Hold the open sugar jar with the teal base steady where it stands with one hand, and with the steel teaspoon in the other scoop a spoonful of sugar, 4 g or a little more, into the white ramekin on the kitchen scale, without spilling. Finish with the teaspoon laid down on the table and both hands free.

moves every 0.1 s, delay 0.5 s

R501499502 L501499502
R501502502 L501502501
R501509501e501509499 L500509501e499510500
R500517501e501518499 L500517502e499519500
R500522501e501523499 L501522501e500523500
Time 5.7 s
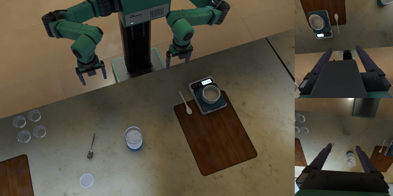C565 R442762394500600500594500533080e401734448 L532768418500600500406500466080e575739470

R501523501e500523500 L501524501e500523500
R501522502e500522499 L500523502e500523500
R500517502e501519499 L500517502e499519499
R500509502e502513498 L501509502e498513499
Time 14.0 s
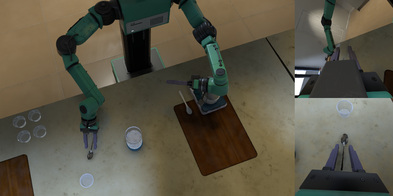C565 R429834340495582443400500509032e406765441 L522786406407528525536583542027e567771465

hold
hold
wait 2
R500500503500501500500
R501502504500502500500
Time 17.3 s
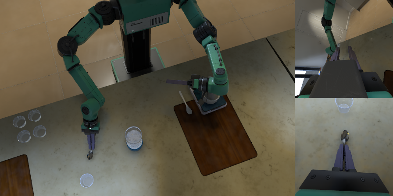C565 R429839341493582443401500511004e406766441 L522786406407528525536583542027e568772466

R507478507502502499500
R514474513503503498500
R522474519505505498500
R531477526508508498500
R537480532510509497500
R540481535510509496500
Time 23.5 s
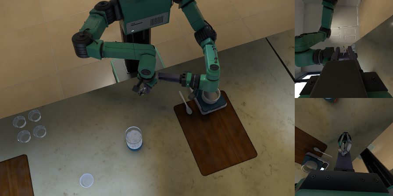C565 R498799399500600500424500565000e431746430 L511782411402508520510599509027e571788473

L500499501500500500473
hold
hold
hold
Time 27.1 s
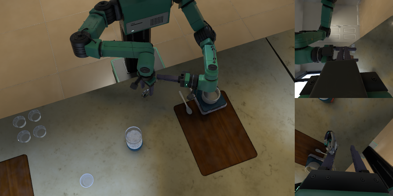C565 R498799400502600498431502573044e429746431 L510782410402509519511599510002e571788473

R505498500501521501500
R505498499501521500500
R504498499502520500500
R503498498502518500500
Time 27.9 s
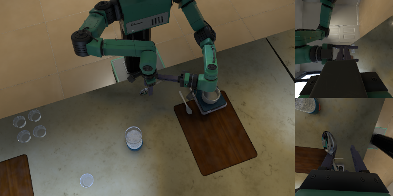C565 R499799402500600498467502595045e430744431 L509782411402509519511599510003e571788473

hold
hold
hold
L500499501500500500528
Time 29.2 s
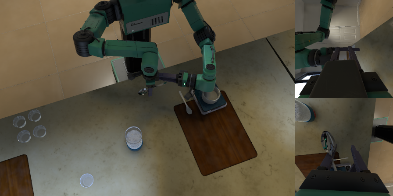C565 R500798401499600500487500599048e432744430 L507782412402508520510599510028e571789473

R494499504500486501500
R494500504500485501500
R494499504500485500500
R494499504500487500500
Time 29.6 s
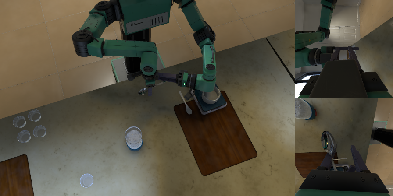C565 R499798402500600500478500598048e431744431 L507782412402508520510599510028e571789473

R495499503499490501500 L499499502
R496499502499493501500
R498499502500496500500
hold
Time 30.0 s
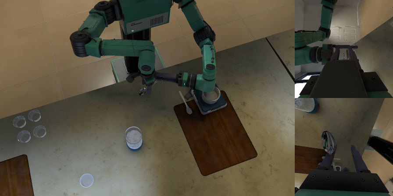C565 R497799403499600500457500590048e429745431 L507782412402508520510599510028e571789473

R500499502500499500500
L500499501500500500472
hold
L500499502
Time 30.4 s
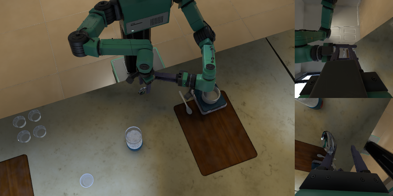C565 R495798404498600499445500584048e427746432 L507782412402508521510599510028e571789473

hold
hold
hold
R499499501501500500500
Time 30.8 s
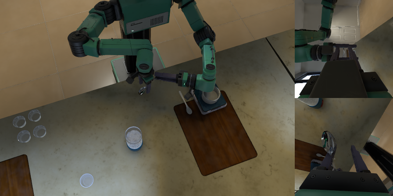C565 R495798404499600499444500583048e426746432 L507782412402508520510599510026e571789473

R500499501501500499500
R501498502502501498500
R501497503504501497500
R502495503505500495500
R503494503506500494500
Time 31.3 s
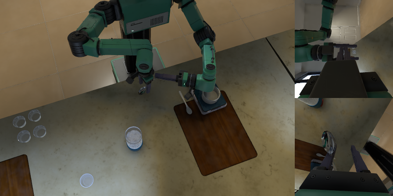C565 R495798404499600499444500583048e426746432 L507782412402508520510599509002e571789473

R504493504507500493500
R504492504508501492500e496499502
R504491504507501492500
R503490503506501492500
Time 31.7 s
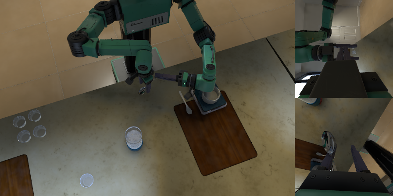C565 R495798405501600502444499583048e426746432 L507782412402508521510599510002e571789473

R503490502505500492500
R503491501504500493500
R503491501504501494500
hold
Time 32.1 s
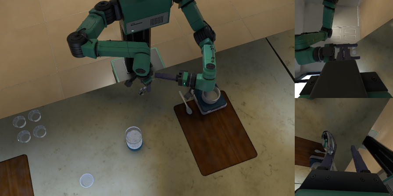C565 R496798406506599511443495582048e425747432 L507781412402508521510599511003e571788473

hold
hold
R501492501502501495500
R500493500501501496500
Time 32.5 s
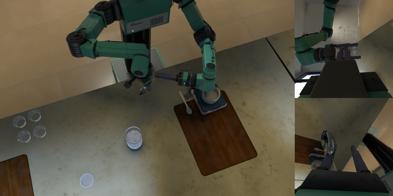C565 R497798407510598514443494582048e425747432 L507780412402507520510599511003e571788473

R500494499499501497500
R499495498497501499500 L500507502
R498497498496501501500
R498499498495501502500
R498500498495500503500
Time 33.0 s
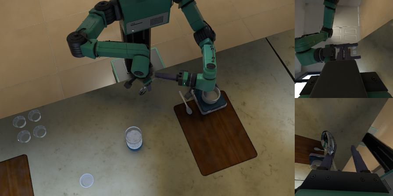C565 R497798407509599514443493582048e425747432 L507780412402507521510599511003e571788473

R497500498496500503500 L500503502500500499526
R498500499497501502500
R498500500498501502500 L499501502
hold
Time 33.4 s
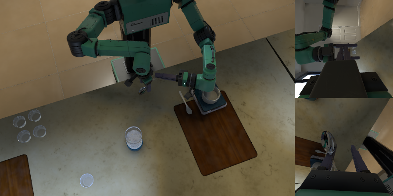C565 R496798406505600507444497583047e425746432 L507781412402507520510599510002e571789473

L501499501
R500500501500501500500 L504499501
R500500501500503500500 L508498500
R501500502500505500500 L516497498
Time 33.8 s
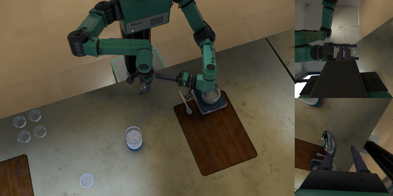C565 R495798404500600499444500583048e426745432 L507782412402507520509599510020e571789473

R501500502500507500500 L522497497
R502499502500509500500 L523497497503499500500
R502499502500511500500 L521498498506498500500
R502499502500512500500 L516498499510497501500
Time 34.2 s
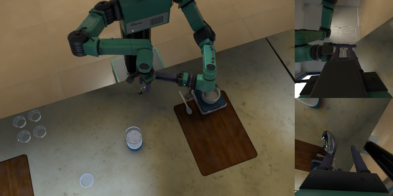C565 R495798404499600499444500583048e426745432 L508782412402508521510599510028e571789473

R503499502500512500500 L511498500513495501500
R503499503500511500500 L506498501516494502500
R502499503500511500500 L503498502517494502500
R502499502500512500500e503496500 L502499501517495502500e508505510
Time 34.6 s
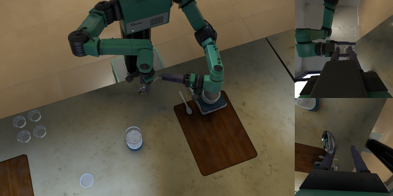C565 R495798404498600499454500589048e427745432 L516781410402507520510599512028e572786472

R502499502500512500500 L503499501517495502500
R502500502500510500500 L503499501518494502500
R502499501500508500500 L503499502518494502500
R501499501500505500500 L503499502517494502500
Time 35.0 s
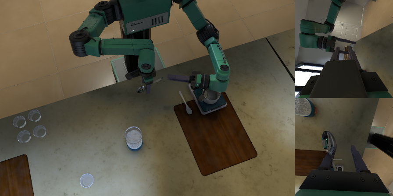C565 R497798405498600499470500596048e428745431 L522781409401502514507595531028e575787475

R500499502500503500500 L503499501517494502500
L503500501517494502500e510501512
L503500501517494502500
L503500501518494502500
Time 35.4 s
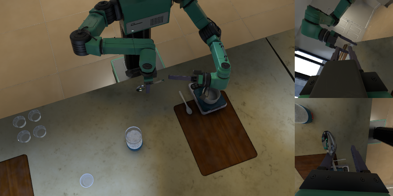C565 R498798405498600500487500599048e429743431 L523781409400497505500583556028e579790480

L503500501518494502500
L503500501517494502500
L503500501517494502500
L503500501517494502500
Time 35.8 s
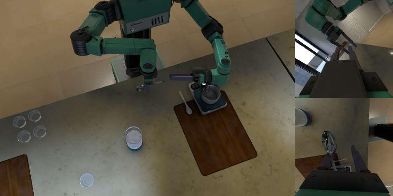C565 R498798406498600500493500600048e429743431 L525781409400494495492566575028e583792486

L503500501517495502500e510493510
L502500500517495502500
L499500499516495501500
L491500498513495501500
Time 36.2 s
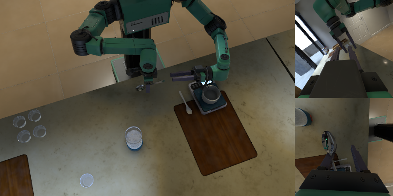C565 R498798406498600500493500600048e429743431 L526781409401494484483543589028e588792493

L483500495509496501500
L475500492506498500500
L469500490503499500500
L467499490
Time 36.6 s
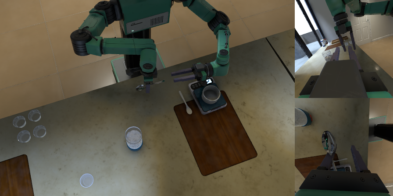C565 R498798406498600500493500600048e429743431 L527781409403497474474517595028e592790498

L468499491e491500484
L473499493e492498485
R500499501 L478500494
L484500496
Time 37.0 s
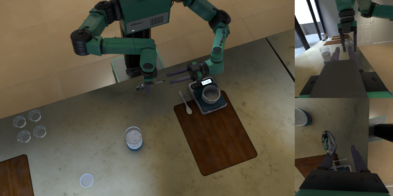C565 R498798406498600500493500600048e429743431 L521782406405500469469502595028e592789497

L490499498
L495499500
L498499501500500500500
hold
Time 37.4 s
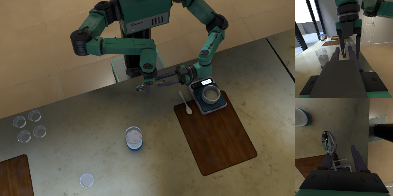C565 R498798405498600500493500600048e429743431 L507782402405500469469501595028e588789491

hold
L500499501500500500472
hold
hold
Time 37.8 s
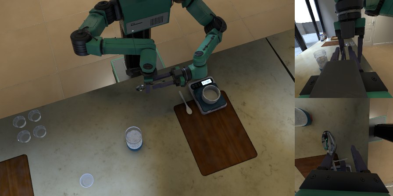C565 R498798405498600500493500600048e429743431 L503782400405500468468502595028e586790488

hold
hold
R500499500500502499500
hold
R500499499500501500500
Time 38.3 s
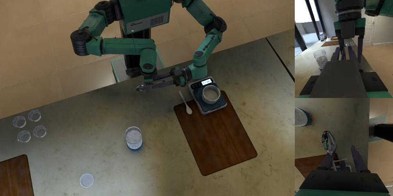C565 R498798405498600500493500600047e429743431 L503782400405500469469501595014e586790488

hold
R500499498500500500500
R500499496500499500500
R500499495500498500500
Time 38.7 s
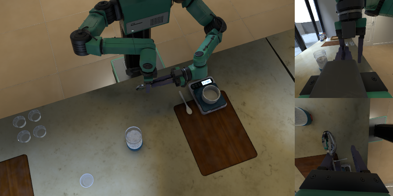C565 R498798406498600500492500600047e429743431 L503782400405501469469501595008e586790488

R501499495500498500500
R501499494500498500500
R501499494501498500500
R500499494501498500500
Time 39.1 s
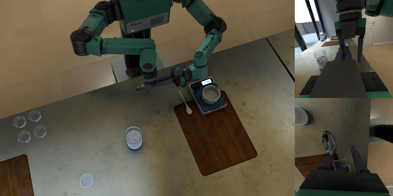C565 R498798405498600500490500599047e429743431 L503782400405500469469501595008e586790488

R500499493500498500500
R500499493
R500499494501499500500
R500499494501499500500
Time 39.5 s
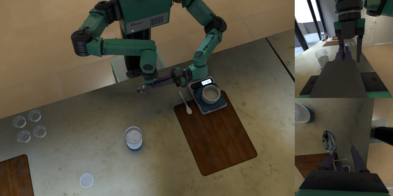C565 R499798403498600499485501599046e430744431 L503782399406500466466502594009e586790488

hold
hold
hold
hold
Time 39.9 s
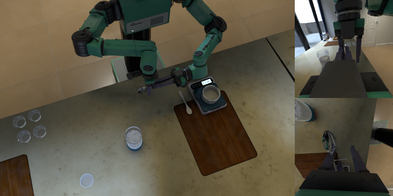C565 R499798402499600499482501598045e431744431 L504782398406500465465502594009e587790489

hold
hold
hold
hold
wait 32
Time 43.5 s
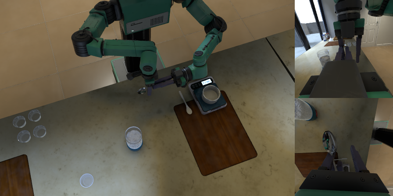C565 R499798402500600498481502598044e430744431 L504782398407499464464502593009e587790489

R499499495501502501500
R500499495501504501500
R500499495502508501500
R501499495502511501500
R502499493501514501500
R502499493501516502500
R502499493502518501500e512496498
R502499493503518501500
R502498493502517501500
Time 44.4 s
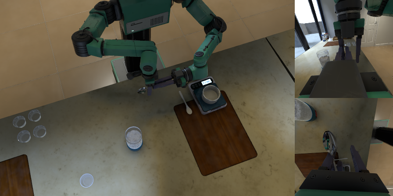C565 R499798402500600499484501599043e431744431 L504782398406500466466502594009e586790488

R502499493502516501500
R502499493502514501500
R501498493502511501500
R501498494
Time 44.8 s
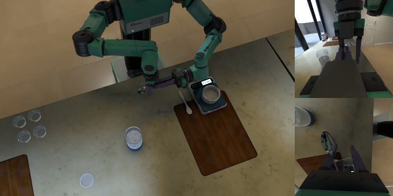C565 R500799402499600498498502600043e432743431 L504782398406500467467502594009e586790487

hold
hold
R499499495503502500500
R498499495503499500500
